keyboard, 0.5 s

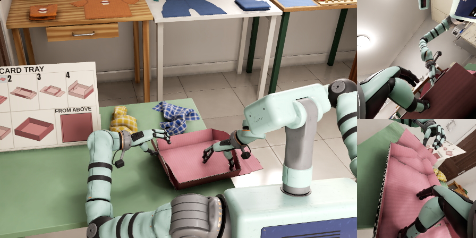R 167 959 1107, -2 100 2, -93 -3 37, 81, tips 13 -7 103, 18 89 104, 4 90 106. L -31 864 1077, 66 71 24, -67 70 -24, 45, tips 13 -11 104, 18 -68 105, 3 -68 105. Base. Camera 972, 2 57 82, 100 -3 0

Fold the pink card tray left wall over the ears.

R> middle -1 0 -1 L> d13 r4 w5 x2
